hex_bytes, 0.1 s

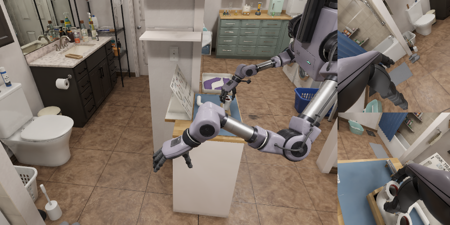R 398 766 1345, 0 100 2, -91 1 -42, 61, tips 15 8 124, 24 85 125, 5 85 125, -11 40 66, -27 38 59. L 9 588 576, 0 100 0, 99 0 -14, 96, tips 15 12 123, 26 -105 124, 5 -106 125, -16 -106 122, -40 -102 103. Base. Camera 919, -1 54 84, 100 2 0

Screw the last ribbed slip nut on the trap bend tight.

7FD8007FC7F98095A55C8800800800800800800800800800800800800800800800800800800800800800000800800800800800800800800800800800800800800800800800800
